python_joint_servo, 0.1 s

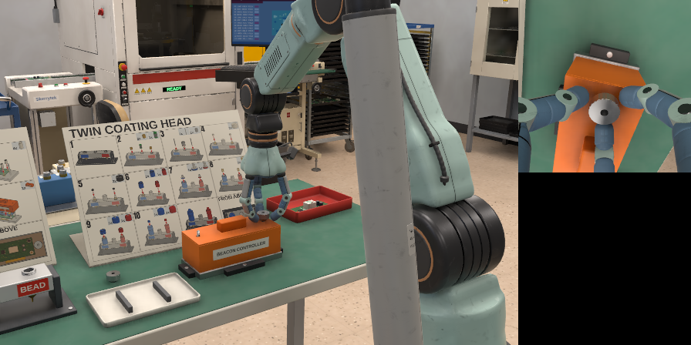R joints 18 16 103 4 51 -168, 433 -140 952, 0 0 -100, -85 52 0, 31, tips 0 -24 147, 20 12 147, -20 11 146. Torso joints 227. Base. Camera -362 715 1394, 66 -70 -29, -73 -69 0
arm.servo_j([0.308, 0.285, 1.802, 0.065, 0.896, -2.939])
arm.gripper.move(0.031)
arm.move_thumb(0.000, -0.024, 0.147)
arm.move_index(0.020, 0.012, 0.147)
arm.move_middle(-0.020, 0.011, 0.146)
torso.move(0.227)
base.move(0.000, 0.000, 0.000)

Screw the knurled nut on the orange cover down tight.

arm.servo_j([0.309, 0.284, 1.803, 0.065, 0.895, -2.928])
arm.gripper.move(0.029)
arm.move_thumb(0.000, -0.022, 0.147)
arm.move_index(0.018, 0.011, 0.147)
arm.move_middle(-0.018, 0.010, 0.146)
